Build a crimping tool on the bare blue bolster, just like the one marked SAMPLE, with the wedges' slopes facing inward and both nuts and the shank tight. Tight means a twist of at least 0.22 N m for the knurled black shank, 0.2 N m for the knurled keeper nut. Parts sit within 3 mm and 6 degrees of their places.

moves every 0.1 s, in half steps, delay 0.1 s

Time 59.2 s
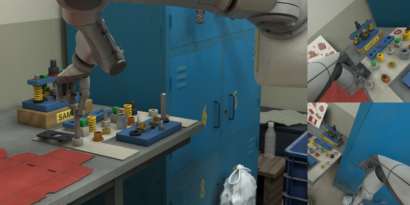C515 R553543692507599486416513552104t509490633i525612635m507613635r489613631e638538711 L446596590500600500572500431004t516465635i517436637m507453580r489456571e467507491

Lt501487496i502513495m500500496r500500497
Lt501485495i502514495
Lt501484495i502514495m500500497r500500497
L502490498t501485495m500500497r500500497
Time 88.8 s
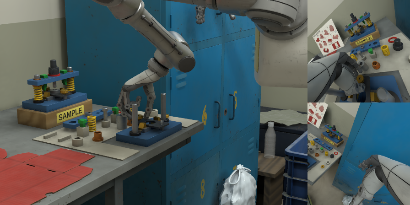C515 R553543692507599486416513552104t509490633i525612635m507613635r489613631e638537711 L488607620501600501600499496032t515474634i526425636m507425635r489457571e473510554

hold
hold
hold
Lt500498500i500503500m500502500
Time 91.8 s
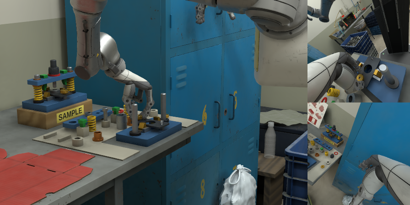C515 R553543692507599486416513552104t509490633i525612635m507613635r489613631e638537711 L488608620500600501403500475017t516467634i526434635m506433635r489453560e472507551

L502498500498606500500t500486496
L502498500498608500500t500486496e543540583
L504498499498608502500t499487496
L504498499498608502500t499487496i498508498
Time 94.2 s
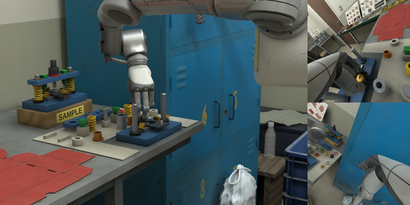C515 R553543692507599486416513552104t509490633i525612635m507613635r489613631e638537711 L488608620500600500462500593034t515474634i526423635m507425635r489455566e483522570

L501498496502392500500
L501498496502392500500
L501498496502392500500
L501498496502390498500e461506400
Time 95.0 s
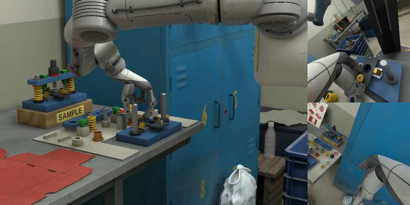C515 R553543692507599486416513552104t509490633i525612635m507613635r489613631e638537711 L488608620499600499414499449033t515474634i526425636m507425635r489457571e466526529

L502496498504392501500
L504498499502394502500
L511496502502398498500
L509494502503396497500e574328649
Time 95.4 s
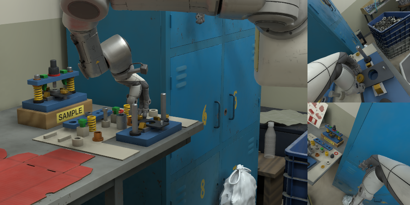C515 R553543692507599486416513552104t509490633i525612635m507613635r489613631e638537711 L488608620500600499468499405033t515474634i526426635m507425635r489457571e466509528

L500494500502394502500e582380639
L488498490499390506500e566440604
L489500488499390506500e540486571
L493502487497390507500e517522548
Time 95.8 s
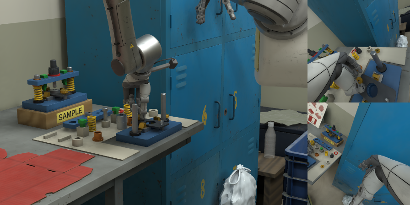C515 R553543692507599486416514553104t509490633i525612635m507613635r489613631e638537711 L489607622503600501545500411034t514474634i526425636m507425635r489457571e480483554

L500500490497392505500e496554528
L505500493497392503500e481586515
L507500492497402503500e474606504
L507500492495440503500e487574507
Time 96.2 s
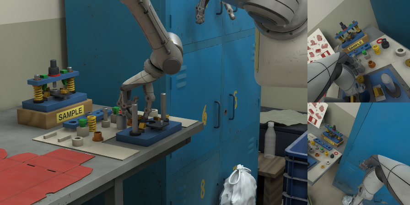C515 R553543692507599486416513552104t509490633i525612635m507613635r489613631e638537711 L487608620502600502596499471033t514474634i526425636m507425635r489457571e479493559

hold
hold
hold
Lt500497500i500503500m500502500
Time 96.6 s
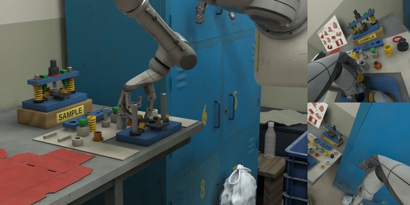C515 R553543692507599486416513552104t509490633i525612635m507613635r489613631e638537711 L488608620500600500600500498033t514474634i526425636m507425635r489457571e477503559

Lt501494500i500506500m500506500e494512493
Li500506500m500505500
Lt501495500i500506500m500505500
L502496498t501496500i500505500m500505500
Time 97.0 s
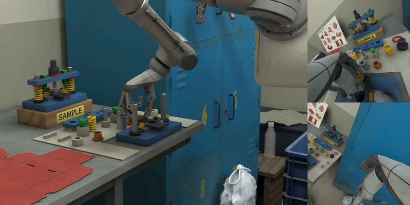C515 R553543692507599486416513552104t509490633i525612635m507613635r489613631e638537711 L488608620500600500600500497023t515469634i526431636m507430635r489457571e476504558

Lt500498499i500502499m500501499
Lt501493497i499503498m500503498r500500498
Lt501487496i499506498m499505497r500500497
Lt501487496i499506498r500500497
Lt501487497m500506498r500500497
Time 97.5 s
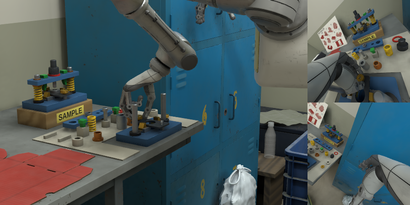C515 R553543692507599486416513552104t509490633i525612635m507613635r489613631e638537711 L488608620500600500600500497019t516467634i525433635m507432635r489457568e476504559

L500496498500510500500t501488497i499506498m500506498r500500497e488514482
L500496498502548500500t501488497r500500497e472520449
L500498498502586500500t501487496r500499497
L499498496502604500500t501486496r500499497
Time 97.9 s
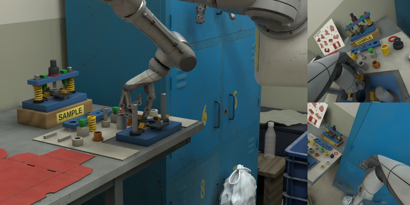C515 R553543692507599486416513552104t509490633i525612635m507613635r489613631e638537711 L488608620500600500597500474018t516467634i525434635m507433635r489457565e472506550

L502496498502610500500t501486496r500499497e475482417
L500496498502610500500t501486496r500499498
L500496498502608500500t500486496r500499498e488482435
L500496498502608500500t500486496r500499499
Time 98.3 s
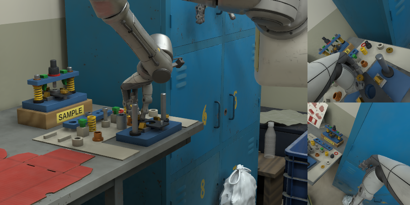C515 R553543692507599486416513552104t509490633i525612635m507613635r489613631e638537711 L488608620500600499548500412018t516467634i525434635m506433635r489455561e468502534

L500496498502610498500t500486496r500498499
L500496498502610498500t500486496
L500496500502608498500t500486496
L500496500500608498500t500486496e505518540
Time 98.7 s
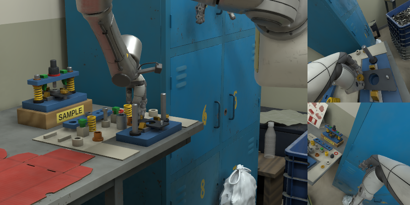C515 R553543692507599486416513552104t509490633i525612635m507613635r489613631e638537711 L488608620499600500470500405018t516467634i525434635m507433635r489453560e468500533

L500496500500608498500t500486496
L500498498500608498500t500486496
L502496500500608498500t500486496e526524590
L502496502498608500500t500486496e531532592
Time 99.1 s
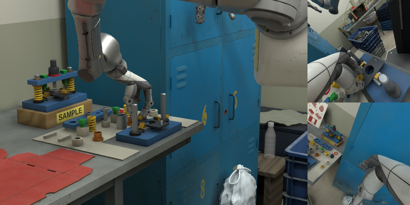C515 R553543692507599486416513552104t509490633i525612635m507613635r489613631e638537711 L488608619500600501410500456018t516467634i525434635m507433635r489453560e470506546

L502496502498608500500t500487496e531548583
L502496500498608500500t500486496
L504496499498608500500t500487496
L504496499498608502500t499487497m500506498e546522580
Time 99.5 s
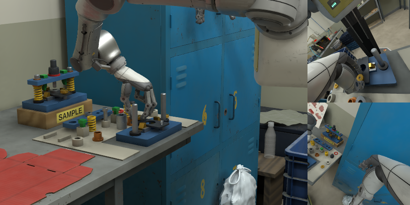C515 R553543692507599486416513552104t509490633i525612635m507613635r489613631e638537711 L487608620501600501406500534018t516467634i525433635m507432635r489453560e478513563

L504496499497608503500t499487497
L506496499497608503500t499487496e542508560
L505498497498608500500t499487496e524518534
L503498497498608500500t499486496e509526514
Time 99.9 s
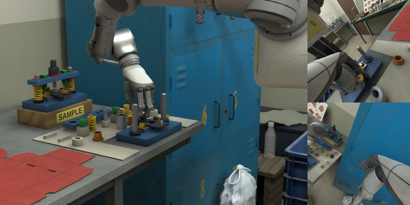C515 R553543692507599486416514552104t509490633i525612635m507613635r489613631e638537711 L487608620501600501459500591018t516467634i525434635m507432635r489453560e484515573

L503496497498608502500t499486496e503516505
L504496499498608502500t499486496
L504496499498598502500t499486496
L503496497498560502500t499486496i499505499e513460513
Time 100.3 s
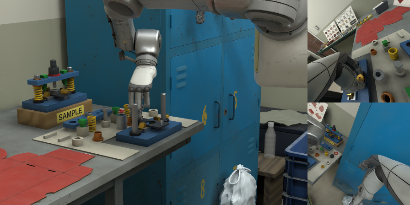C515 R553543692507599486416513552104t509490633i525612635m507613635r489613631e638537711 L487608620501600500537500593018t516467634i525434635m507433635r489453560e485512573

L503496497t499486496e516468515
L503496497500504500500t499491497i500503499m500504498e516474515
L503496497500506500500t500498500i500501500m500501500e508490508
L503496497500508500500t500501500i500500499m500499500e500504502
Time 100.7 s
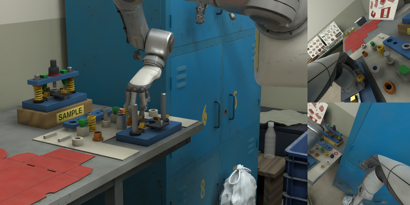C515 R553543692507599486416514552104t509490633i525612635m507613635r489613631e638537711 L488608620500600500553500585018t516467634i526433635m507432635r489453560e487507575

Li500499500e500502500
L502498498500488500500t500501500
L502498498500446502500i500499500m500499500
L502498498500408502500t499503500i499496500m500496500
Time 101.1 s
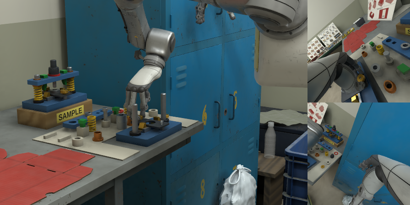C515 R553543692507599486416513552104t509490633i525612635m507613635r489613631e638537711 L488607620500600500548500588022t515469634i526432635m507431635r489453560e487510575

L502500498500394500500t499505500i499493500m500494500r500502504
L499500496502392498500t499504500i499494500r500503507
L499500496502392500500i500497500r500503507
L501498496500392500500r500501506
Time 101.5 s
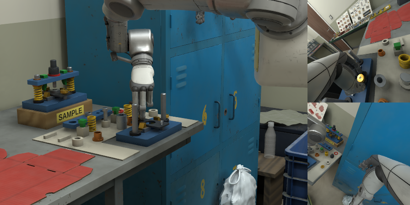C515 R553543692507599486416513552104t509490633i525612635m507613635r489613631e638537711 L488607620500600500471500596033t515474634i525425635m507425635r489456565e483521570

L502498498500392500500r500500504
L500500498502392500500r500500503
L499500496502392500500
L501498496502390500500
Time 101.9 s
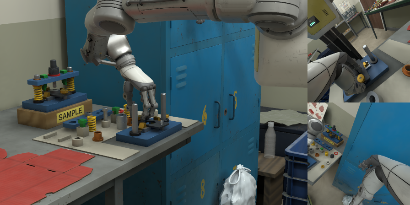C515 R553543692507599486416513552104t509490633i525612635m507613635r489613631e638537711 L488608620499600499411500546033t515474634i525425635m507425635r489456571e474527555

L501496496504392499500e459504400
L501498496504392499500
L502498498504392499500
L502496498504392499500
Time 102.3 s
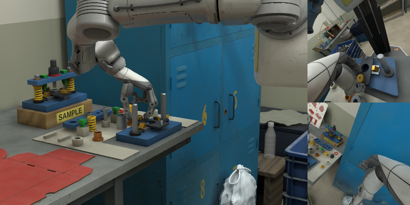C515 R553543692507599486416513552104t509490633i525612635m507613635r489613631e638537711 L488608620499600499403498477033t514474634i525425635m507425635r489456571e468527539

L501496496504390499500
L502496498504390499500
L506496499504392499500
L511496502504394499500
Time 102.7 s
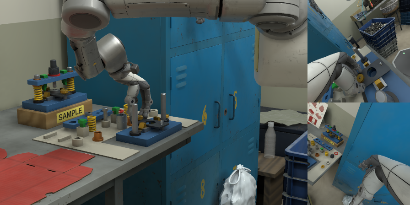C515 R553543692507599486416513552104t509490633i525612635m507613635r489613631e638537711 L487608620500600498460499409033t514474634i525425635m507425635r489456571e466508529

L509494502504394499500e574334648
L500492498502392502500e579388632
L488498490499388504500e561448597
L489500488499390506500e535492566
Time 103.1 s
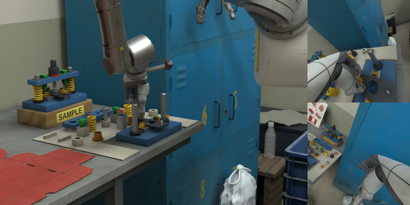C515 R553543693507599486416514553104t509490633i525612635m507613635r489613631e638537711 L489607621503600501538500407033t514474634i525425635m507425635r489456571e480483554

L495502489497392507500e512528543
L502502491497392505500e491558525
L505502493497392503500e478594513
L505500493497406503500e477608505
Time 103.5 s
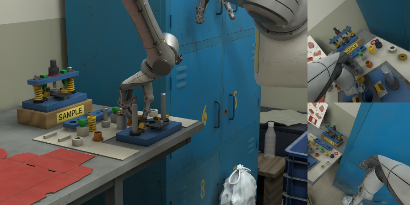C515 R553543692507599486416513552104t509490633i525612635m507613635r489613631e638537711 L487607620501600502589499455033t514474634i525425635m507425635r489456571e480490558

L507500492497446503500
L505498495497482503500e500528508
hold
hold
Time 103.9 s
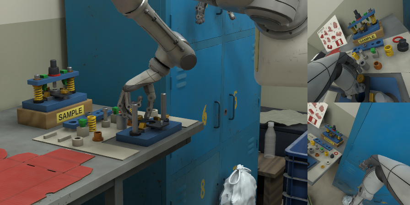C515 R553543692507599486416513552104t509490633i525612635m507613635r489613631e638537711 L488607620500600500600500498033t514474634i525425635m507425635r489456571e476504558

Lt501497500i500502500m500502500
L502500498t501494500i500505500m500506500e498510498
Li500508500e494516493
Lt501495500i500504500m500505500
